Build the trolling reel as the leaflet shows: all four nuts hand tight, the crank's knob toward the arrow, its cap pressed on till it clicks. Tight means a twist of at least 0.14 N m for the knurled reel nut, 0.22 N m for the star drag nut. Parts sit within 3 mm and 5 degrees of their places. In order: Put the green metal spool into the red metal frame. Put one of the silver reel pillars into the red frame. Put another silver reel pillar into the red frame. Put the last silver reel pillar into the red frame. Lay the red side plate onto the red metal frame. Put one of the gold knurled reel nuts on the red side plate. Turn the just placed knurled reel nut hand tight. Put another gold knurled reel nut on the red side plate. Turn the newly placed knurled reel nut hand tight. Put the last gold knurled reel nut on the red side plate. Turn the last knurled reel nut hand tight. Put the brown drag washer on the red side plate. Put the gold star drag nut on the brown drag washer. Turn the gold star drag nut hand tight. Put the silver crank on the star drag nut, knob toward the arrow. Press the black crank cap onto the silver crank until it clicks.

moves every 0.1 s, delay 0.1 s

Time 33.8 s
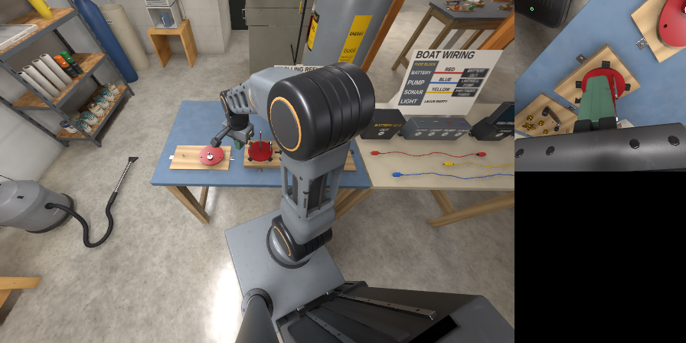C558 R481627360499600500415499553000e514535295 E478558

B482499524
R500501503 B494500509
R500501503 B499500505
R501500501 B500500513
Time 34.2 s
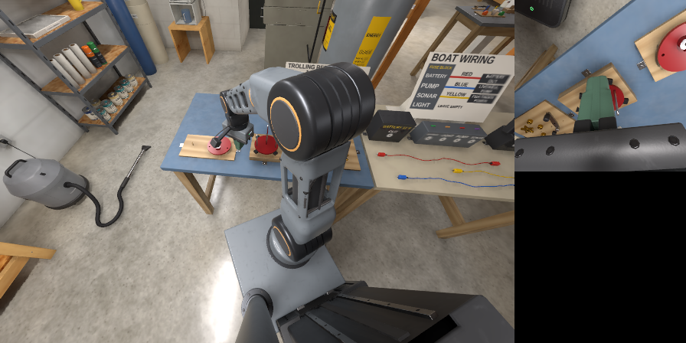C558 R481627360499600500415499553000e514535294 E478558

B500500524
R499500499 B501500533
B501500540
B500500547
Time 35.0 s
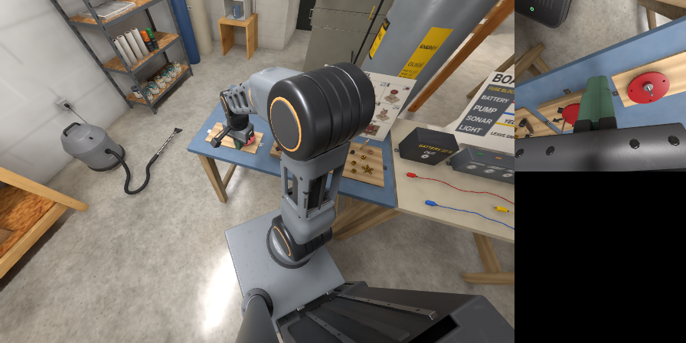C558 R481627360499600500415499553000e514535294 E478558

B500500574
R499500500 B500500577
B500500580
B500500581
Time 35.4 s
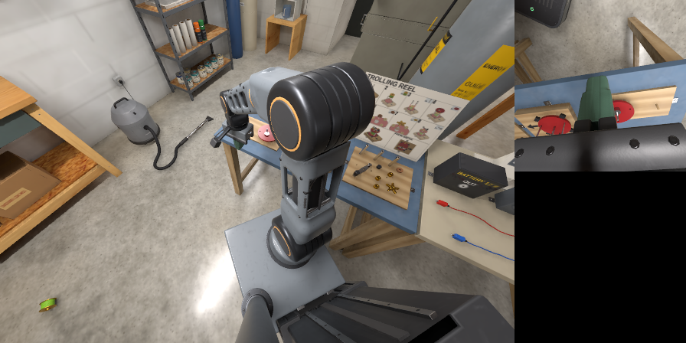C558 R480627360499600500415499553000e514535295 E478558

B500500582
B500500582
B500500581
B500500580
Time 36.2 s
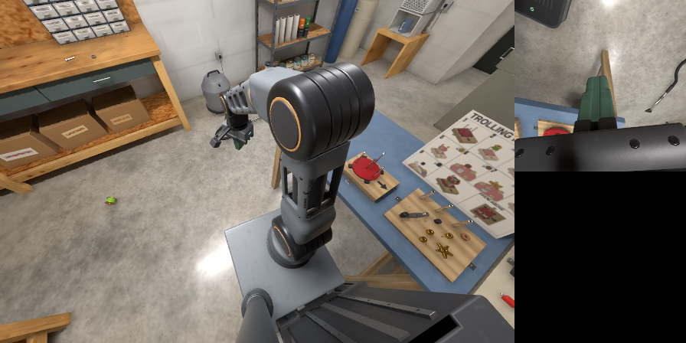C558 R480627360499600500415499553000e514535295 E478558

R501500500 B500500560
B500500554
B500500547
B500500539
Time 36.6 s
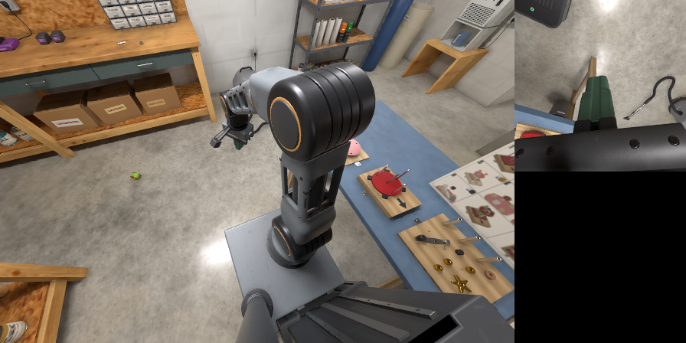C558 R480627360499600500415499553000e514535295 E478558

B500500532
B500500525
R501500501 B500500517
B500500508
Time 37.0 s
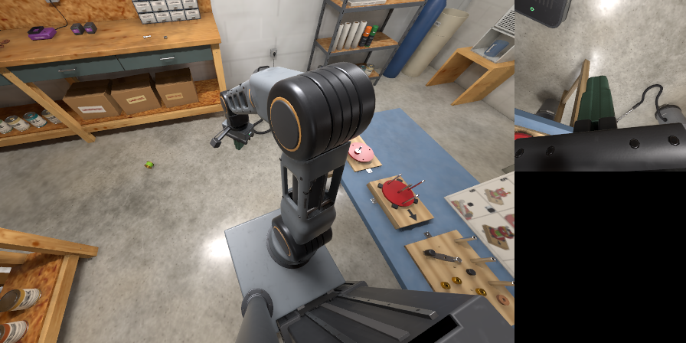C558 R481627360499600500415499553000e514535295 E478558

B501500502
B504500501
B508500502
B512500505
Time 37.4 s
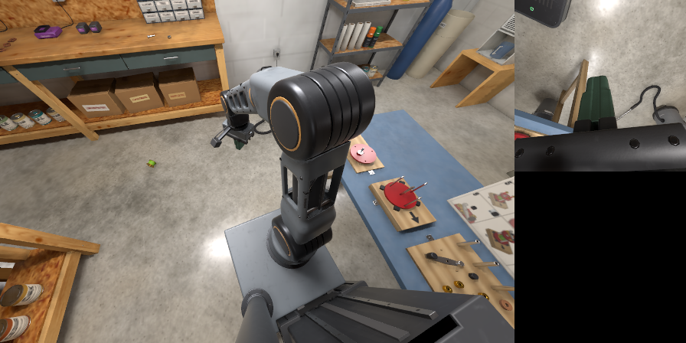C558 R481627360499600500415499553000e514535295 E478558

B516500507
B520500509
B524500510
B528500512
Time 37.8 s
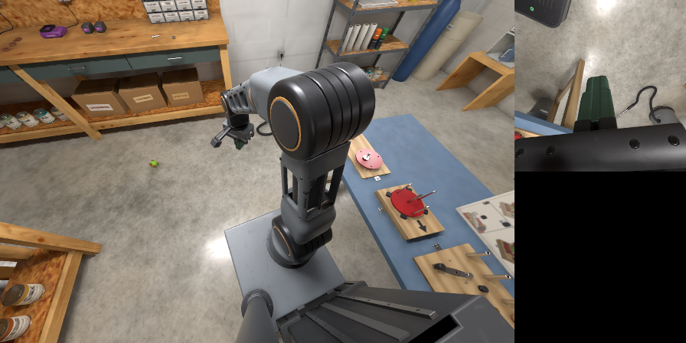C558 R481627360499600500415499553000e514535295 E478558

B532500514
B535500515
B539500517
B542501518
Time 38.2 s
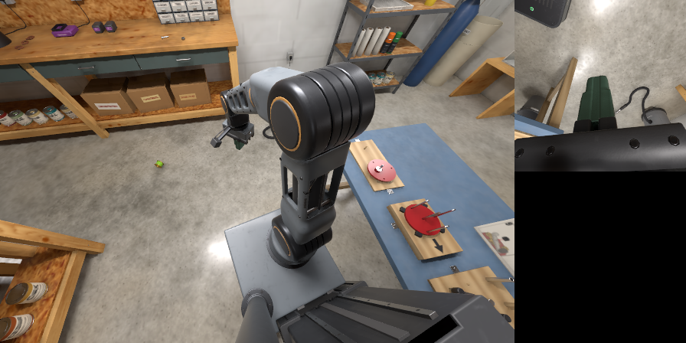C558 R481627360499600500415499553000e514535295 E478558

B545501520
B548501519
B552501520
B555501522
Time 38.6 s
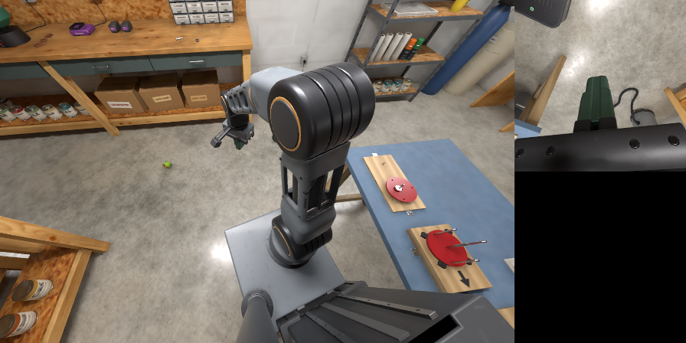C558 R481627360499600500415499553000e514535295 E478558

B557501523
B560501525
B562501526
B564502527
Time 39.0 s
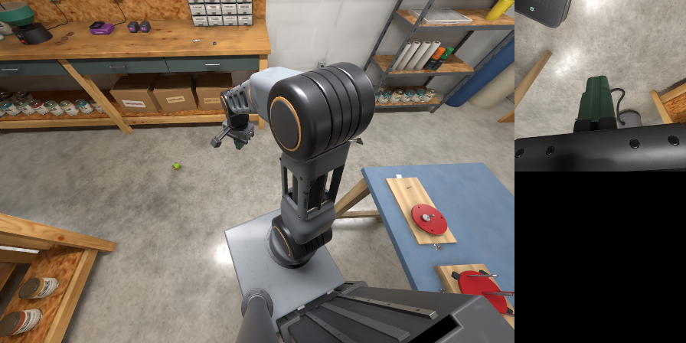C558 R481627360499600500415499553000e514535295 E478558

B566502528
B568502527
B569502526
B571502528
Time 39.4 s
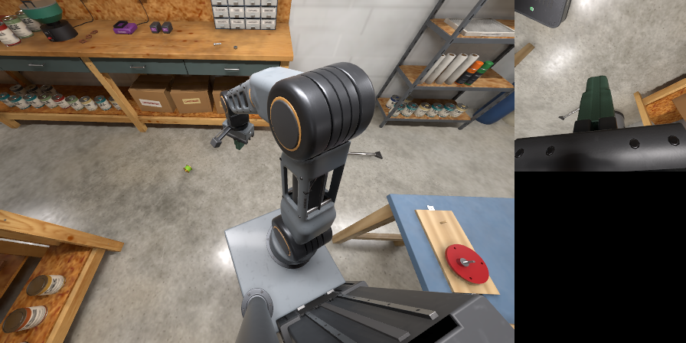C558 R481627360499600500415499553000e514535294 E478558

B573502529
B573502530
B574502530
B575502530
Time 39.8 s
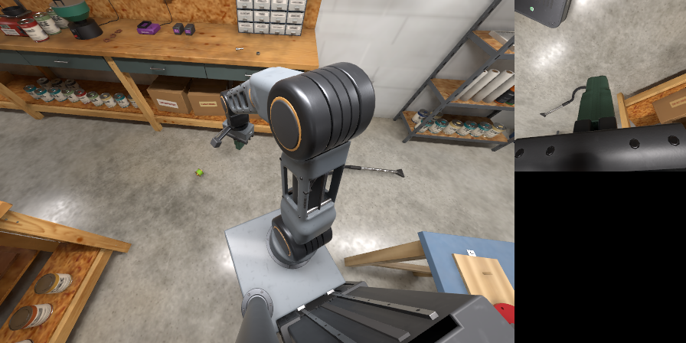C558 R481627360499600500415499553000e514535295 E478558

B575502530
B575502531
B575502531
B575503531
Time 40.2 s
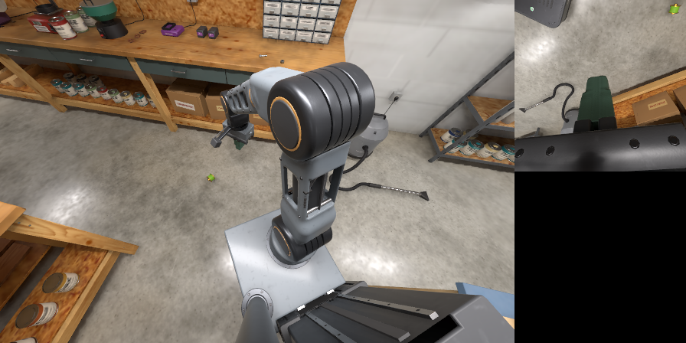C558 R481627360499600500415499553000e514535295 E478558

B574503530
B573502528
B573502527
B572502529
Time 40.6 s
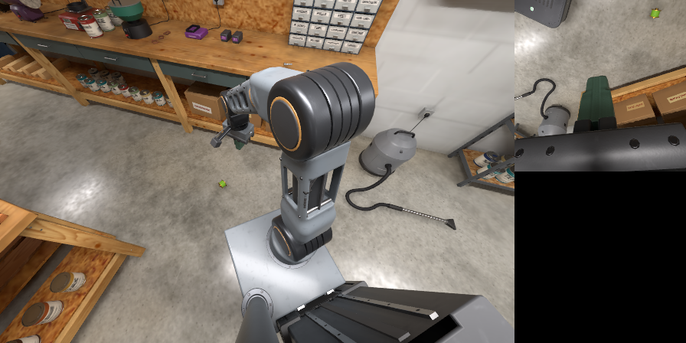C558 R481627360499600500415499553000e514535295 E478558

B570502529
B568502527
B567502527
B565502526
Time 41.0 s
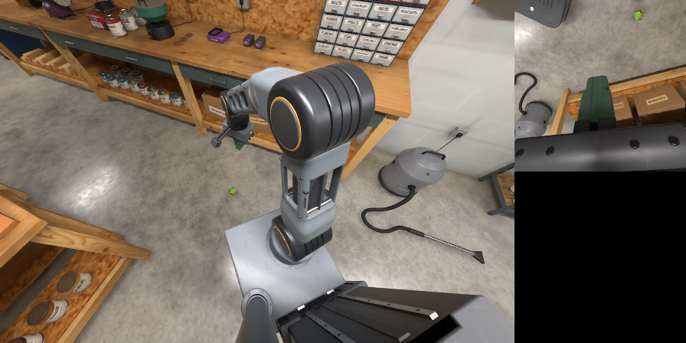C558 R481627360499600500415499553000e514535295 E478558

B562502525
B560502524
B558502522
B555501521
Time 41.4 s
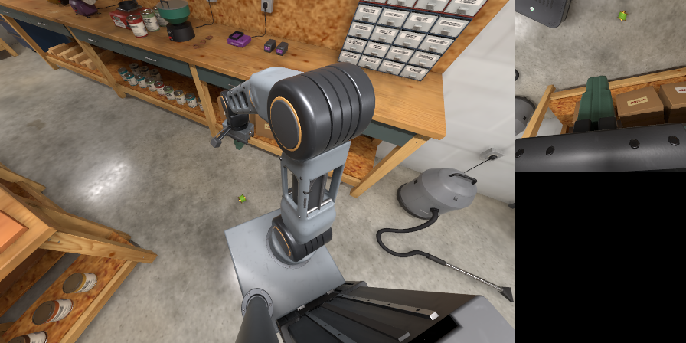C558 R481627360499600500415499553000e514535294 E478558

B552501520
B549501520
B546501519
B543501517
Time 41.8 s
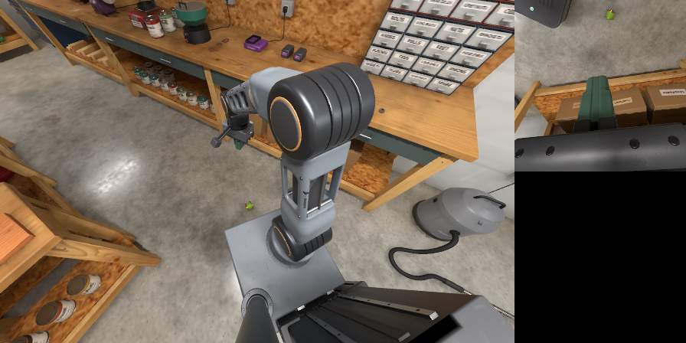C558 R481627360499600500415499553000e514535294 E478558

B540501516
B536501514
B532501512
B529501511
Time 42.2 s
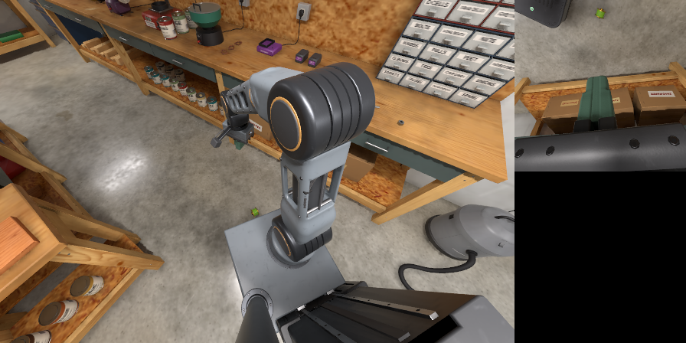C558 R481627360499600500415499553000e514535295 E478558

B525501509
B521500507
B517500505
B513500506
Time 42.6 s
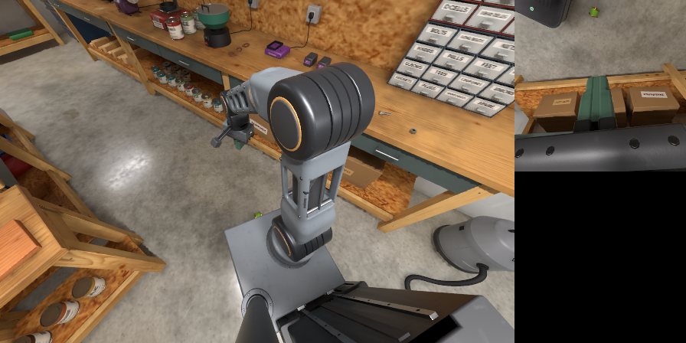C558 R481627360499600500415499553000e514535295 E478558

B509500505
B505500504
hold
hold
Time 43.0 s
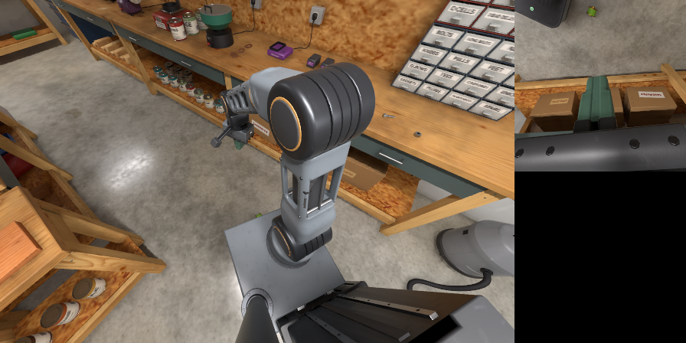C558 R481627360499600500415499553000e514535295 E478558

hold
hold
B500500500
R500501500
R500504500e500504500
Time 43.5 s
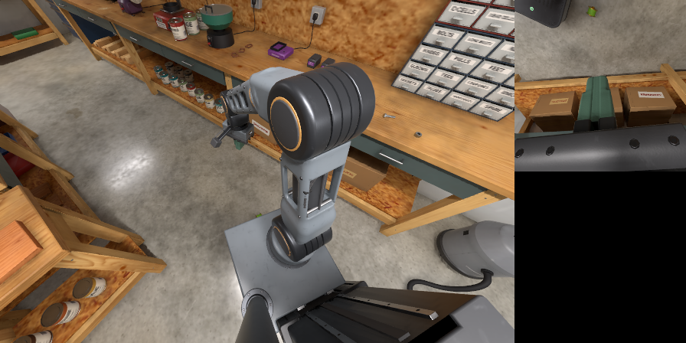C558 R481627360499600500415499553000e514535295 E478558

R500507500e500508500
R500510500e500511500
R500513500e500514500
R500517500e500517500
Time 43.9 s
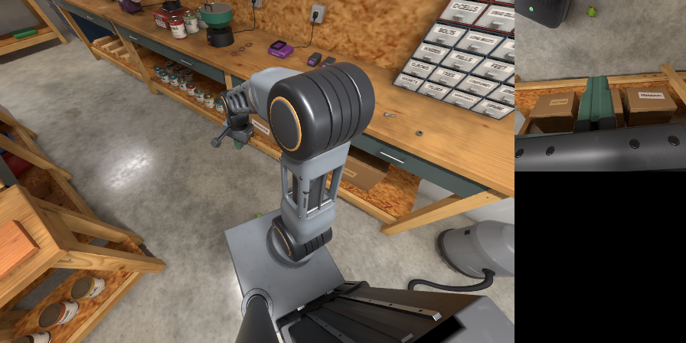C558 R481627360499600500415499553000e514536295 E478558

R500520500e500519500
R500522500e500520501
R500525500e499521502
R500523500e499521501
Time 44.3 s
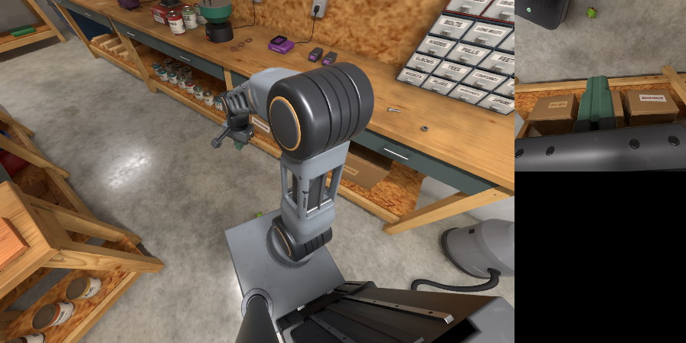C558 R481628360499600500415499553000e514537295 E478558

R500521500e500521500
R500521500e500521500
R500521500e500521500
R500520500e500520500
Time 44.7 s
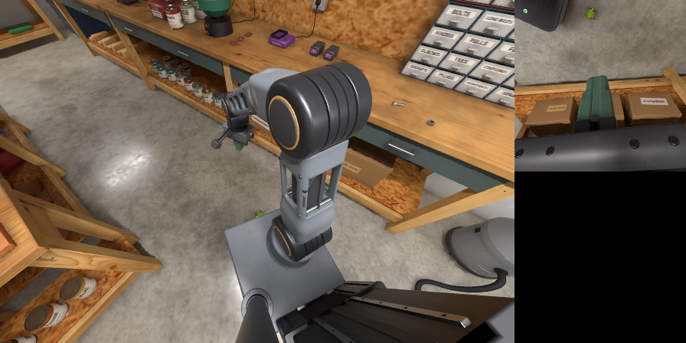C558 R481629360499600500415499553000e514537295 E478558

R500520500e500520500
R500519500e500520499
R500520500e500520500
R500519500e500520500
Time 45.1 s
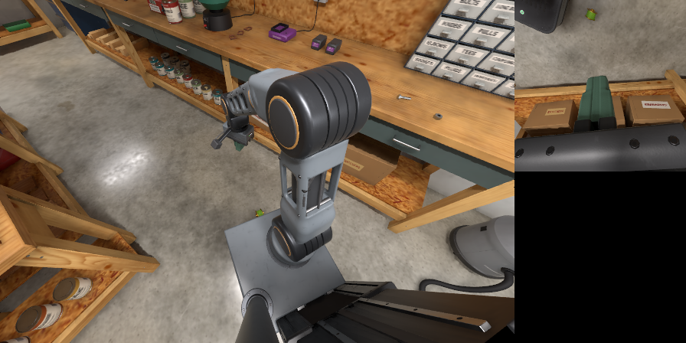C558 R481629360499600500415499553000e514537295 E478558

R501519500e500520499
R501520500e500520500
R500521500e500520500
R500520500e500520500
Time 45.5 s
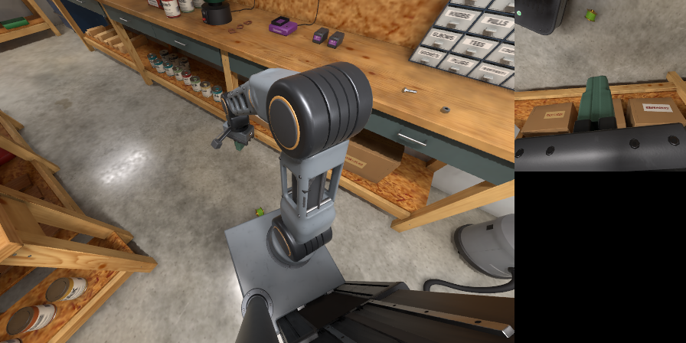C558 R481629360499600500415499553000e514537295 E478558

R500519500e500520500
R500519500e500520500
R500519500e500520500
R500519500e500520500
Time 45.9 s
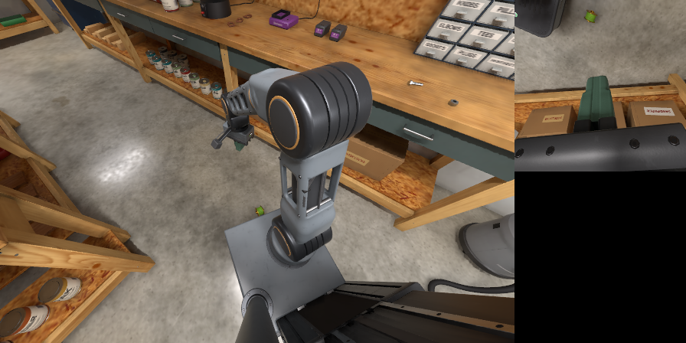C558 R481629360499600500415499553000e514537295 E478558

R500519500e500520500
R500521500e500520501
R500521500e500520501
R500520500e500520500
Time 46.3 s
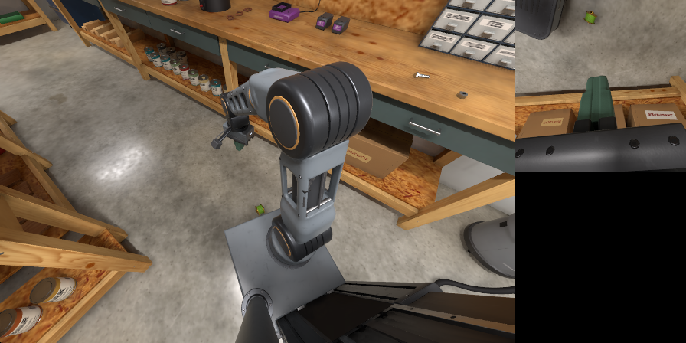C558 R481629360499600500415499553000e514537296 E478558

R500519500e500520499
R500520500e500520500
R500520500e500520500
R500520500e500520500
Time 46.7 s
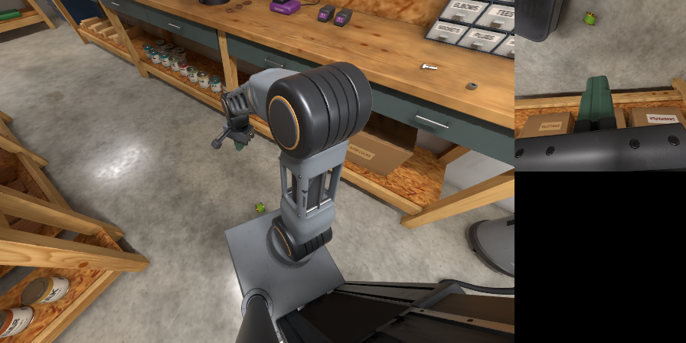C558 R481629360499600500415499553000e514537295 E478558

R500519500e500520500
R500519500e500520500
R500519500e500520500
R500520500e500520500
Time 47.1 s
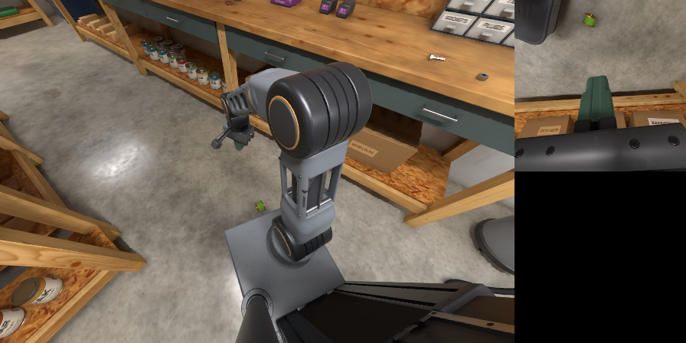C558 R481629360499600500415499553000e514537295 E478558

R500521500e500520500
R500521500e500520500
R500520500e500520500
R500519500e500520500
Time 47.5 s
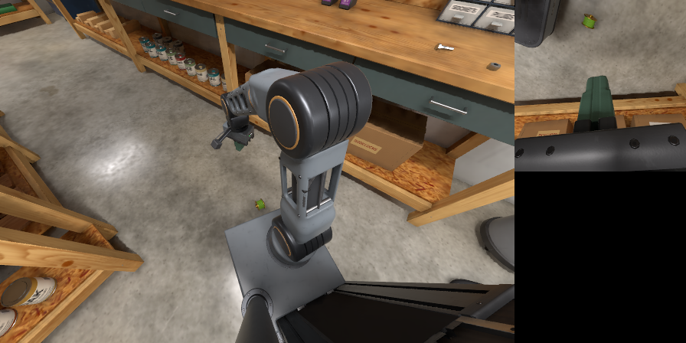C558 R481629360499600500415499553000e514537295 E478558

R500519500e500520500
R500519500e500520500
R500519500e500520500
R500517500e501520499
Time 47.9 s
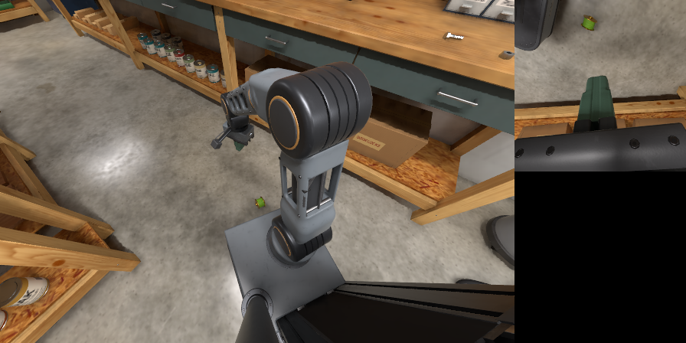C558 R481629360499600500415499553000e514537295 E478558

R500515500e501520497
R500511500e501515498
R500508500e500509500
Re500504501
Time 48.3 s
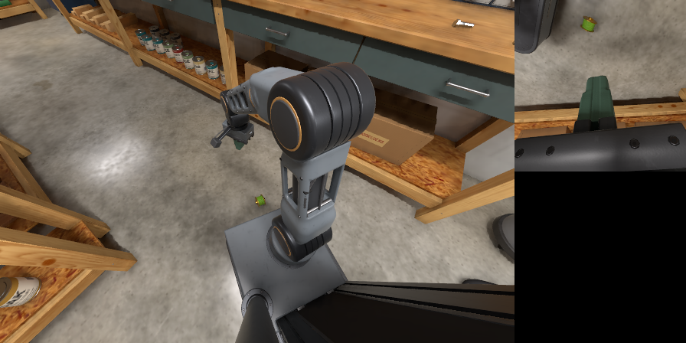C558 R481627360499600500415499553000e514536294 E478558

hold
R500501500
hold
hold
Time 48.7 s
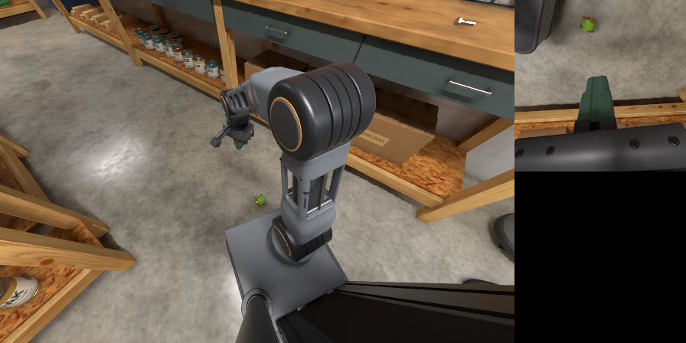C558 R481627360499600500415499553000e514535295 E478558

hold
R500502500
R500506500e500506500
R500513500e500514500
R500520500e500520501
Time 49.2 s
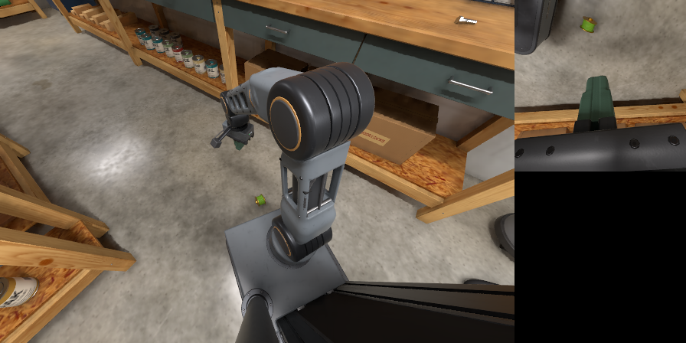C558 R481627360499600500415499553000e514535295 E478558

R500525501e499521502
R500525500e499521502
R500522500e500520501
R500520500e500520500
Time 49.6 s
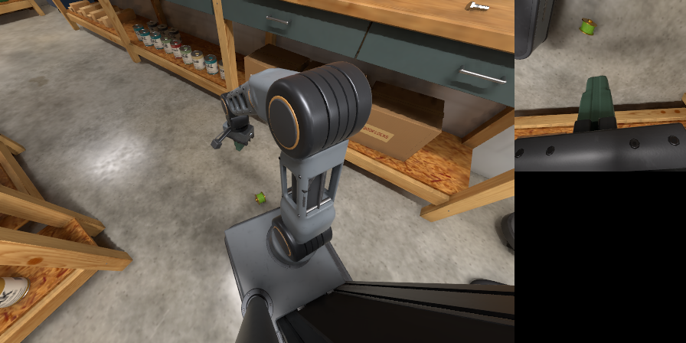C558 R481629360499600500415499553000e514536296 E478558

R500520500e500520500
R500519500e500520500
R500519500e500520499
R500518500e501520499
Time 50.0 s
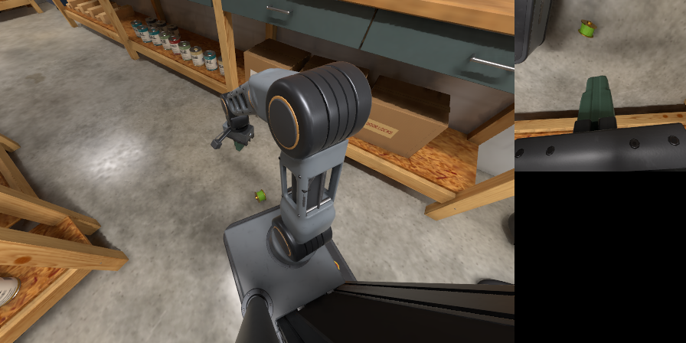C558 R481629360499600500415499553000e514536295 E478558

R501515500e502520497
R500508500e502513497
R500502500
hold
